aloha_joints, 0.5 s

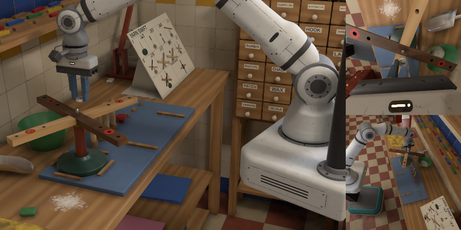R joints -30 43 73 0 64 103, 619 329 1031, 0 0 -100, 96 29 0, 25. Torso joints 543. Base. Camera -372 1139 1539, 57 -71 -41, -78 -62 -1
[-0.531, 0.746, 1.273, 0.003, 1.123, 1.802, 0.23, 0.543, 0.000, 0.000, 0.000]

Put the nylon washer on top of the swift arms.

[-0.564, 0.777, 1.260, 0.002, 1.105, 1.834, 0.00, 0.543, 0.000, 0.000, 0.000]
